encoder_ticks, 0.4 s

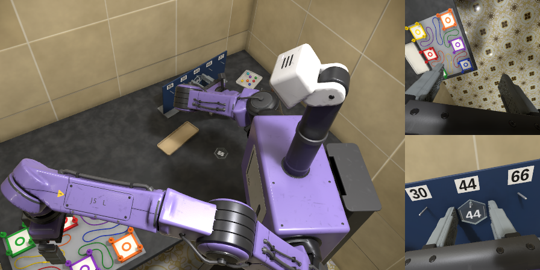R joints 69 29 -38 97 -126 -106 87, 223 -740 900, 63 -77 -14, -77 -64 1, 53. L joints 146 -4 15 57 29 -108 49, 580 141 1284, 0 0 -100, 0 100 0, 94. Torso joints 829. Base. Camera 344 472 2049, -8 -61 -78, -100 6 6
2834,2380,1610,3150,610,837,3043,53,3709,2008,2216,2697,2382,815,2606,94,829,0,0,2048

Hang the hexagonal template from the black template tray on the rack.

2839,2383,1616,3163,617,817,3049,53,3709,2008,2216,2697,2382,815,2605,94,829,0,0,2048
